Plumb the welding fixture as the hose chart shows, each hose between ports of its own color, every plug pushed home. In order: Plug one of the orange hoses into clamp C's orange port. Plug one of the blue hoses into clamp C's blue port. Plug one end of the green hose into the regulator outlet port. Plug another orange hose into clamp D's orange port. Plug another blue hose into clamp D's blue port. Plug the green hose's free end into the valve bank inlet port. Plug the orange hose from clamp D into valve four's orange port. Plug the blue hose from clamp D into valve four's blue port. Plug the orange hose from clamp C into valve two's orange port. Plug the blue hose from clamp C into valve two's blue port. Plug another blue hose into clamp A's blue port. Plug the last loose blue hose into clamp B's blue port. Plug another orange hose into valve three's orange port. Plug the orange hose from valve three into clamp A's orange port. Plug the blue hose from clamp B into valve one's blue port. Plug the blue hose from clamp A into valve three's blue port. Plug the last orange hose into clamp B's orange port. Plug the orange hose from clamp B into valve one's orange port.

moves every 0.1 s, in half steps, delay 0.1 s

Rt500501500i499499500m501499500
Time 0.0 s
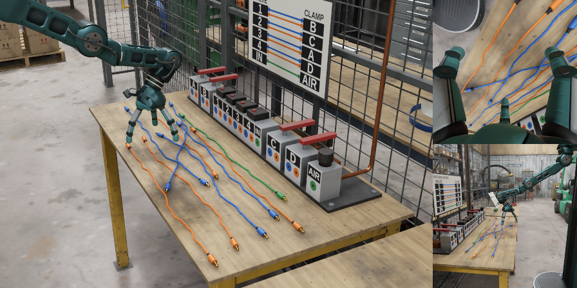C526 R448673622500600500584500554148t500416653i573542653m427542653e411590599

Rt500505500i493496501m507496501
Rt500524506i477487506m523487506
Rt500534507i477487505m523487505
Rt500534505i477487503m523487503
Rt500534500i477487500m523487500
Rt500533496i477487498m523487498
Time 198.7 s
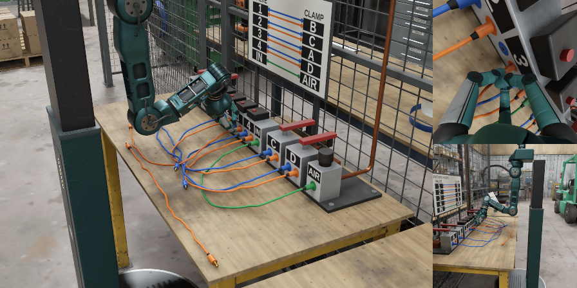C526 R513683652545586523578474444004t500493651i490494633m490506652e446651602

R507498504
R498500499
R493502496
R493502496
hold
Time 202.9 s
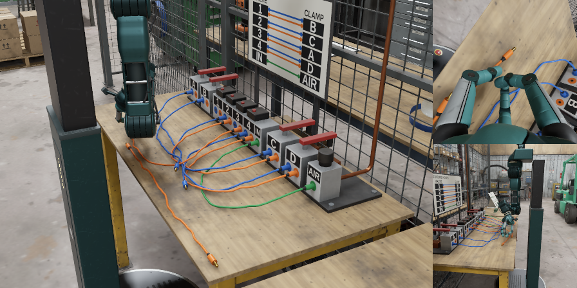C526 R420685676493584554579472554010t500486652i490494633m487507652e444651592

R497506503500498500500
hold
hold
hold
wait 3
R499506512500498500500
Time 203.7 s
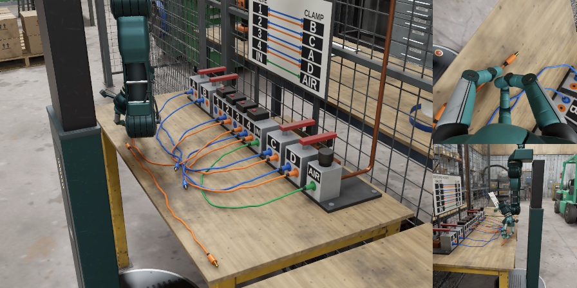C526 R419687677492584553578473556010t500486652i490494633m487507652e444651592

R498516527499496502500
R497530530499496502500
R497538526502496501500
R499532512
R499520504
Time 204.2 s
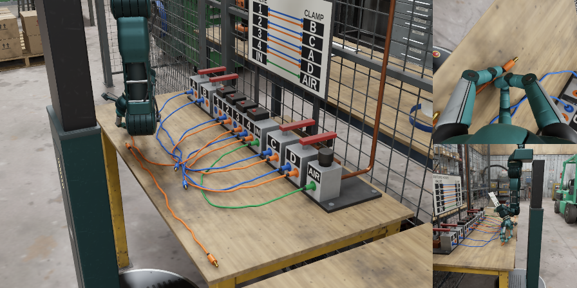C526 R418692682489584553577473558010t500486652i490494633m487507652e444651597

hold
R501508498t500499502
Rt500498502m499500501
Rt500497503m499501502
Rt500495503
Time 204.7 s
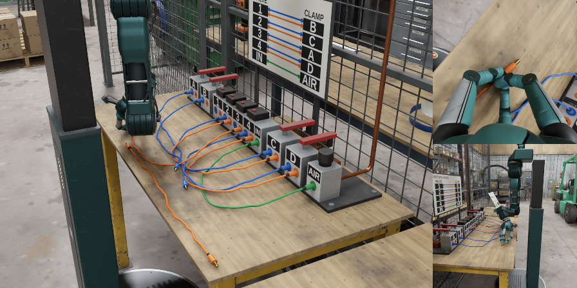C526 R418694683489583554577473558008t500488652i490494633m488507652e444651597

R502508501498500499500t500506500m509495498
Rt500526484m519489487
Rt500525484
Rt500522485m516490488
Rt500520487
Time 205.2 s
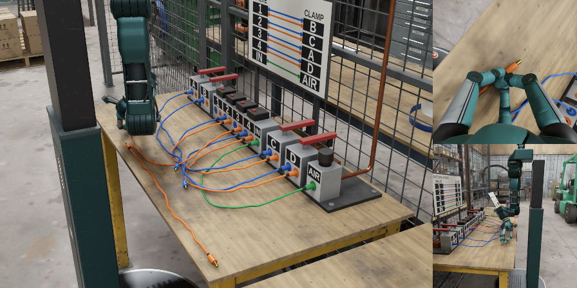C526 R418694683489583554577473558004t500492651i490494633m490506652e443651597

hold
Rt500519488
hold
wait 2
R505488504498504499500
R511468512498508499500
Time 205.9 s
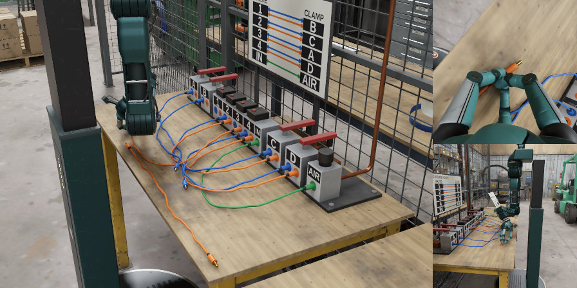C526 R418694683489584554577473558004t500493651i490494633m490506652e443651597

R519450528500518500500
R528446539500528500500
R536450548500532500500
R537458550500534500500
R539468553500536500500
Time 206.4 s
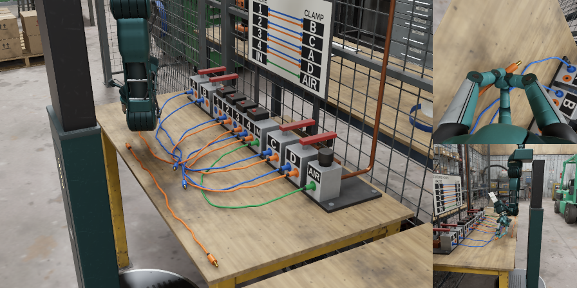C526 R426682692501584554588473540004t500493651i490494633m489506652e443651605

R539476553500536500500
R539482553500536500500
R539486553502536499500
R539488551502536499500
R539488551500536500500
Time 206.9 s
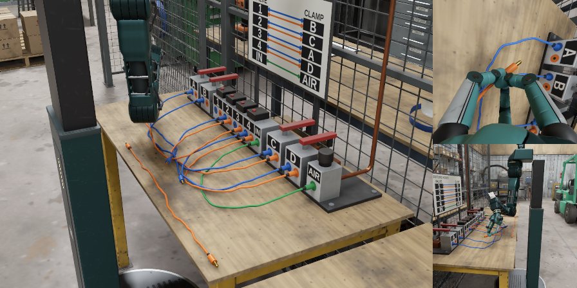C526 R437676706519584551596473509004t500493651i490494633m489506652e443650617

R539490553500536500500
R538492555500536500500
R539498553502536501500
R541502552502534499500
R541510552501534498500
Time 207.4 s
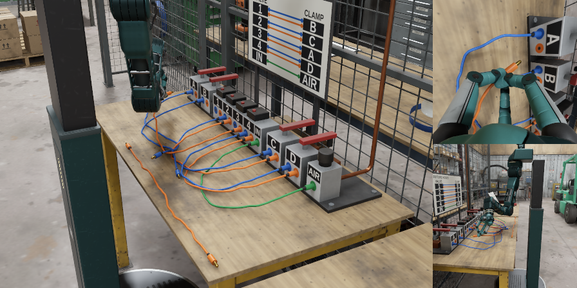C526 R448675721535584542593473476004t500493651i490494633m489506652e444646630

R541516552500536500500
R540524547502532501500
R538526542502528501500
R534524535500522500500
R528522527500516500500
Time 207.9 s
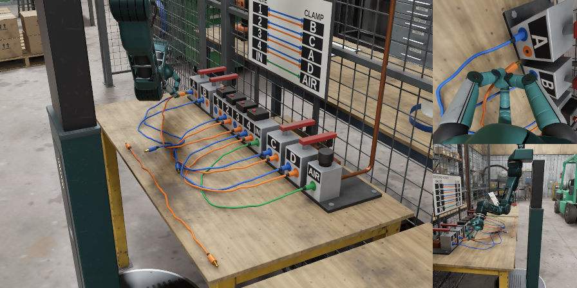C526 R459680733546584529582473450004t500493651i490494633m489506652e445641641

R518516516
R510508507502502499500
R505502504
hold
R500500500
